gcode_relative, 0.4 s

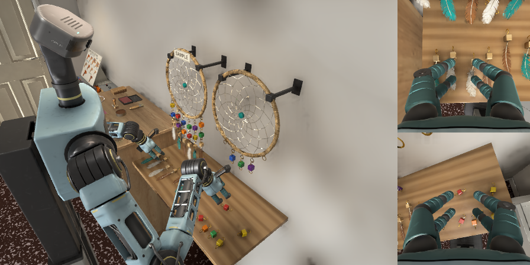R 465 -156 179, 56 12 -82, -6 -98 -18, 34, tips 19 -25 131, 19 25 131, -19 25 131, -19 -25 131. L 348 286 99, 53 10 -84, 15 -99 -2, 29, tips 19 23 131, 19 -23 131, -19 -22 131, -19 22 131. Base. Camera 100 -715 874, 37 76 -54, 90 -44 -1

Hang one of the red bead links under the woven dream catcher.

T1 G91 G1 X-49.0 Y20.1 Z-53.1 A-3.9 B26.3 C-14.1 S34.0
T2 G91 G1 X0.0 Y0.0 Z0.0 A0.0 B0.0 C0.0 S29.2
